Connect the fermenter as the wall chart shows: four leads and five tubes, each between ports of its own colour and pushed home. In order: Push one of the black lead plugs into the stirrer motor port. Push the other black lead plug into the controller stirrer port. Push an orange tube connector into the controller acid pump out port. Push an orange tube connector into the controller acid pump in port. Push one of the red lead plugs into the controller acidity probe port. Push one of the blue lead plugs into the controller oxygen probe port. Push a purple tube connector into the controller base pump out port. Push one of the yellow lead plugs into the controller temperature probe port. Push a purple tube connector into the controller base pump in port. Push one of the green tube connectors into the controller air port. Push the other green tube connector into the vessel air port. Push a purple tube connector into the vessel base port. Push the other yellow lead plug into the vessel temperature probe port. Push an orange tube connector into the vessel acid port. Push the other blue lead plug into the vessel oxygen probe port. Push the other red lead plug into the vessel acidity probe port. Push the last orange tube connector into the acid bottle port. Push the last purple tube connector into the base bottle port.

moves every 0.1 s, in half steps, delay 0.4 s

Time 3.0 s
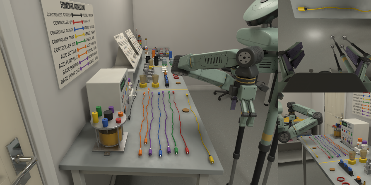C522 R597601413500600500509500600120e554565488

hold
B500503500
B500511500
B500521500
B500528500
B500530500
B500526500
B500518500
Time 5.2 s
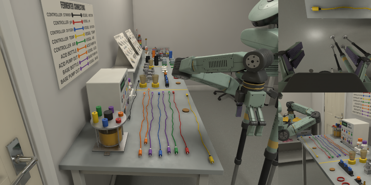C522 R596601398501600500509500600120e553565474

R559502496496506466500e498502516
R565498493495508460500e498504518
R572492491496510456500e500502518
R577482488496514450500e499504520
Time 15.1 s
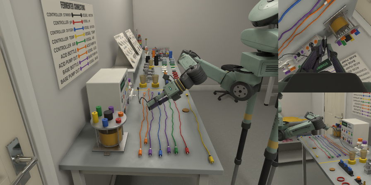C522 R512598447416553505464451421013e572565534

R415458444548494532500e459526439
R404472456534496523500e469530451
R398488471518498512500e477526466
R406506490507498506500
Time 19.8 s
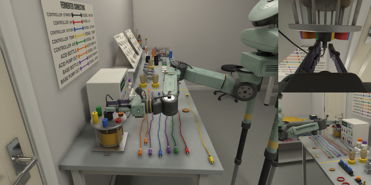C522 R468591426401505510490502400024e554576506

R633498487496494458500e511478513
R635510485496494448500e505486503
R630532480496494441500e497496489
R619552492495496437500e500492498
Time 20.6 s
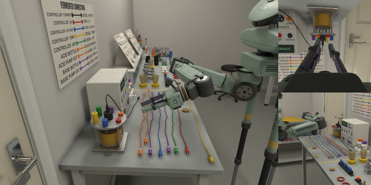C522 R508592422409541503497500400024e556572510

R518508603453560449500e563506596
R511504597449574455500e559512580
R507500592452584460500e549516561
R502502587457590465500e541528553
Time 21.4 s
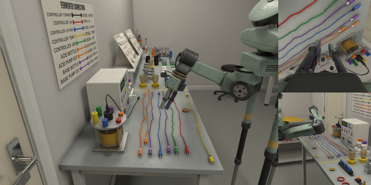C522 R528603453460591494441469426024e574574540

R484504574472604487500e540498528
R480504573474606488500e536496523
R477504569474604488500e532496520
R476504566476604490500e527492515
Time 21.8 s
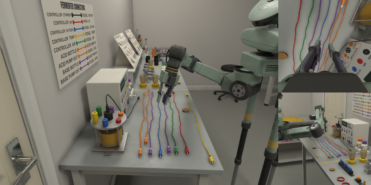C522 R527603470470595492405470490024e583578550

R473506568478606489500e524488512
R469506567478606489500e519484507
R468506564480604489500e512486503
R468506564482606489500e508484500
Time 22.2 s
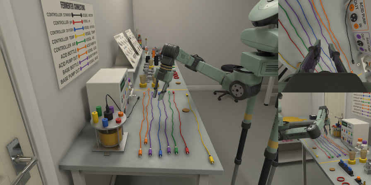C522 R523604484474596493423483561024e591578555

R468506566486604490500e505480497
R467506570488608489500e499480494
R466506572490606489500e492482490
R464506574492608490500e489482487
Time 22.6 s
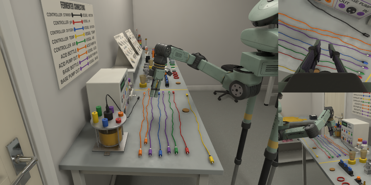C522 R517605498478598496486501599024e595576556

R463508575496604491500e482480481
R459508585500608490500e473480475
R455510592506604491500e462484468
R454518598509596490500e455492464
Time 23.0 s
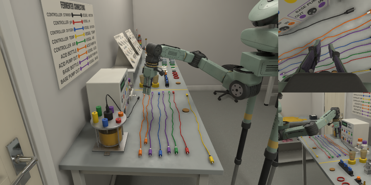C522 R510606513485599501558508581024e594572555

R459538585508572494500
R470552563507544496500
R484550533
R495538511504504501500
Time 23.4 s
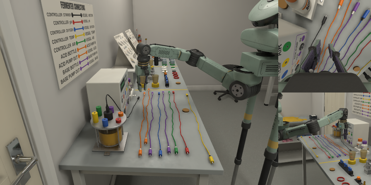C522 R502608530496600507598502520024e589568550

R500530500
R500526498
R499516498500500500500
R500506500
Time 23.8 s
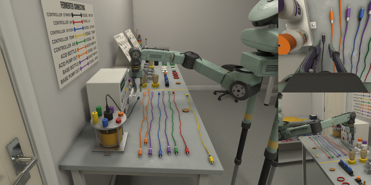C522 R496617543504599511598498483024e582571546

hold
hold
R498512501501500502500
R498524501503500503500
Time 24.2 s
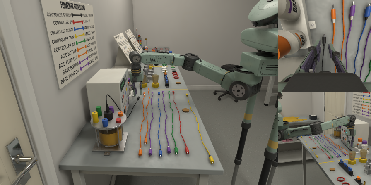C522 R496622543504599512598498483024e582574547

R500530502504500501500e505506505
R500530502
R500526500
R500522500
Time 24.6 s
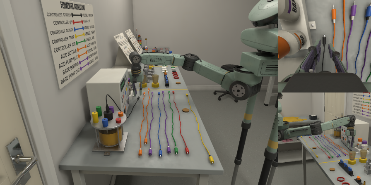C522 R495623543503599513598499483024e582575548

R500514500
R500510500
hold
hold
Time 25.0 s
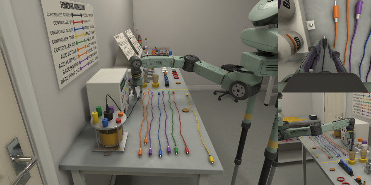C522 R495629544503599514598500483024e583577549

R500502500500500500476
hold
hold
hold
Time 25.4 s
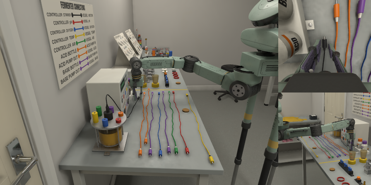C522 R495630544503599514598500483024e583578549

hold
hold
hold
hold
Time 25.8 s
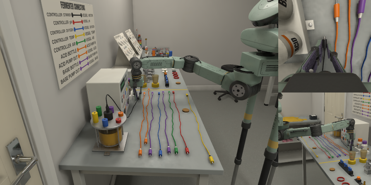C522 R495631544502599514598500483013e583578549

R500474500
R503446495500498500500
R521432472500492502500e516458500
R542440444501482502500e532462512
R560462422502468500500e544470521
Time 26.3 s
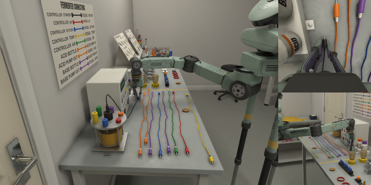C522 R496631544503599514598500483013e583578549

R569480410500458500500e544480523
R573492402499448498500
R573492402499440498500
R573494400500434498500
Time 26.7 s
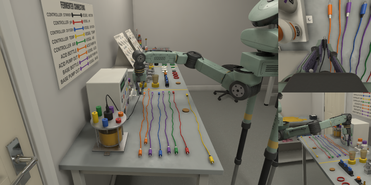C522 R501618536499599515600502491013e586571550

R573492402500430498500e520500511
R573492400500428498500e513500507
R568490399501428496500
R553484393501426496500
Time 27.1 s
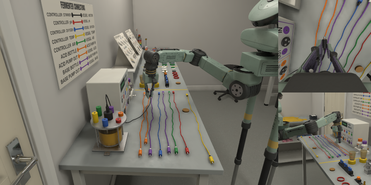C522 R517616514493599515594502535013e596569555

R527476389501428496500e455496473
R486468398499434498500e437492456
R443462412499438498500e423492442
R411458433499444498500e422496438
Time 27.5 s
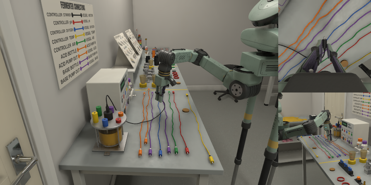C522 R530614496487598512569500572013e598568556

R397460450500452500500e429498436
R390460461498464500500e432496430
R392466470498478500500e441494430
R398478479e450496434
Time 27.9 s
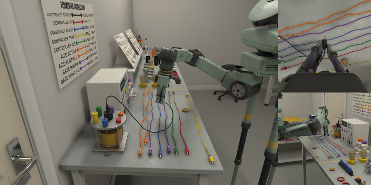C522 R525607477486599506530499595013e585567547

R408492488e460500443
R427502497e471504458
R444504503e480504471
R470506505500500502500
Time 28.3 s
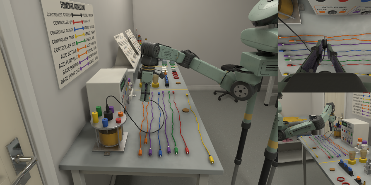C522 R503599469487599501508500600013e571566533

hold
hold
hold
R498500500
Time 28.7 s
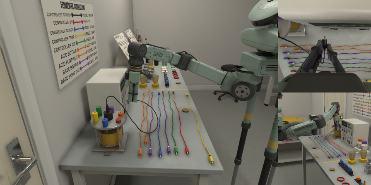C522 R489599468487599501508500600013e564566523

R496500501
R491500502500500498500
R489502502
R487502501
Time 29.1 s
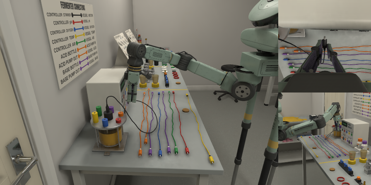C522 R489600469486599501508500600013e564567523

R489500502
R489500502
R487500501
R487500501
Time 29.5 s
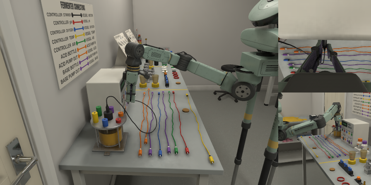C522 R487600469487599501508500600013e563567521

R487500501
R487500501
R485500501
R483500502
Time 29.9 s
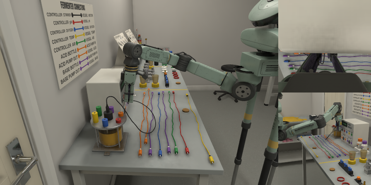C522 R484600469487599501508500600013e562567519

R481500502
R479500501
R481500502
R477500503499502504500
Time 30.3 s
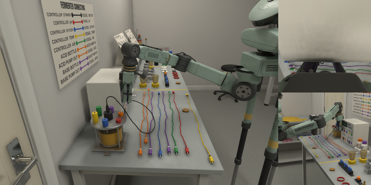C522 R483600469489599501508500600013e561567517

R475500502
R498502500499500504500
hold
hold
